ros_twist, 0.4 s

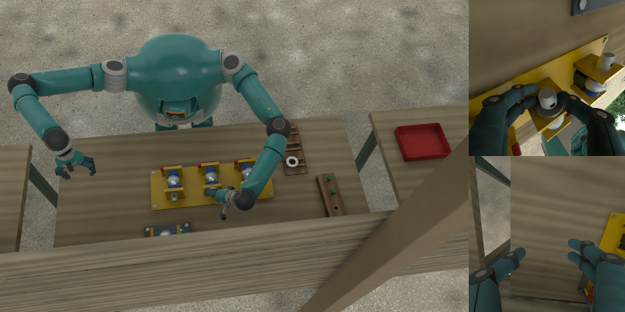R 424 -373 205, -1 0 -100, -19 98 0, 66, tips 0 -42 146, 12 41 147, -12 41 147. L 503 107 68, -47 -42 -77, -17 -82 55, 32, tips 0 25 145, 12 -23 147, -12 -24 146. Base. Camera 1164 75 1558, -48 8 -87, 12 99 2

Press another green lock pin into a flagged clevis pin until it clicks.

right_twist: {linear: {x: 0.000, y: 0.000, z: 0.000}, angular: {x: 0.00, y: 0.00, z: 0.00}}
right_gripper: {position: 0.066}
right_thumb: {thumb_x: 0.000, thumb_y: 0.000, thumb_z: 0.000}
right_index: {index_x: 0.000, index_y: 0.000, index_z: 0.000}
right_middle: {middle_x: 0.000, middle_y: 0.000, middle_z: 0.000}
left_twist: {linear: {x: 0.007, y: -0.001, z: 0.000}, angular: {x: 0.00, y: 0.00, z: 0.00}}
left_gripper: {position: 0.032}
left_thumb: {thumb_x: 0.000, thumb_y: 0.000, thumb_z: 0.000}
left_index: {index_x: 0.000, index_y: 0.000, index_z: 0.000}
left_middle: {middle_x: 0.000, middle_y: 0.000, middle_z: 0.000}
cmd_vel: {linear: {x: 0.000, y: 0.000}, angular: {z: 0.000}}
